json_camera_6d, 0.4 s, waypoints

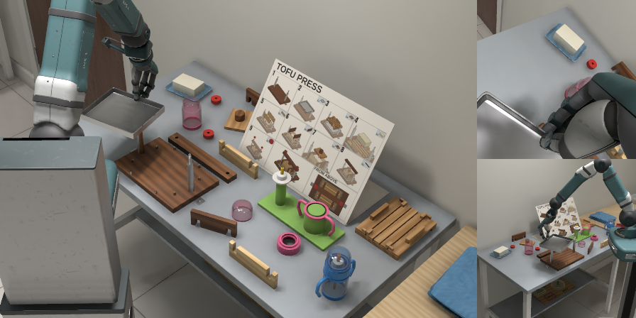R -282 -178 1977, -28 87 41, 49 -24 84, 0, tips 15 39 124, 21 51 125, 6 53 125. Base. Camera 2137, 1 -76 -65
{"arm": {"position": [-0.282, -0.178, 1.977], "rotation": [-0.825, -0.438, 0.358, 0.490, -0.238, 0.839], "gripper": 0.000, "thumb": [0.015, 0.039, 0.124], "index": [0.021, 0.051, 0.125], "middle": [0.006, 0.053, 0.125]}, "base": [0.000, 0.000, 0.000]}

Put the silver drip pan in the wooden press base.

{"arm": {"position": [-0.279, -0.163, 1.961], "rotation": [-0.825, -0.434, 0.362, 0.491, -0.232, 0.840], "gripper": 0.000, "thumb": [0.019, 0.070, 0.108], "index": [0.019, 0.031, 0.114], "middle": [0.005, 0.042, 0.119]}, "base": [0.000, 0.000, 0.000]}
